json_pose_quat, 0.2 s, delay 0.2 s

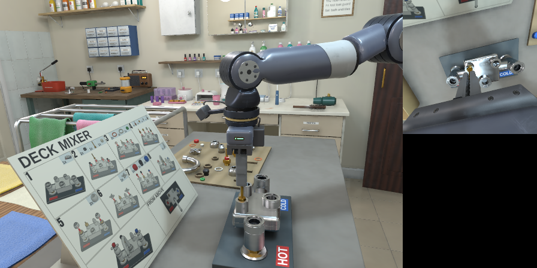R 600 360 144, 0 0 -100, 13 -99 0, 5. Base. Camera 479 931 416, 33 -90 -28, -94 -33 -4
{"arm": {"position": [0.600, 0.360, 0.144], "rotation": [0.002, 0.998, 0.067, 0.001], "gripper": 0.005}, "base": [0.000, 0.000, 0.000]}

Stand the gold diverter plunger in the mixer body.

{"arm": {"position": [0.601, 0.360, 0.137], "gripper": 0.000}}
